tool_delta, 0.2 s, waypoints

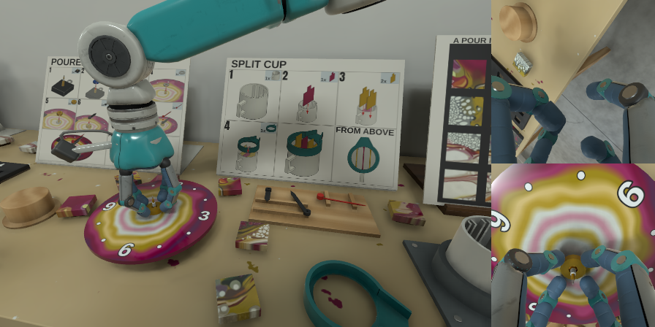R -146 228 310, 1 100 -1, 33 1 95, 26, tips 0 -20 122, 19 0 122, 0 19 122, -19 0 122. L -393 146 134, -20 86 46, 88 36 -30, 32, tips 0 26 122, 19 0 91, 0 -20 123, -19 0 91. Base. Head -34 27. Camera 1151, 0 45 89, 100 0 0

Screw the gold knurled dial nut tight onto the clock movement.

R500500500500500500509t500496501i505500501m500506501r495500501 L500500500500500500499t500499499i500500500m500500500r500500500 B500500500 E500500
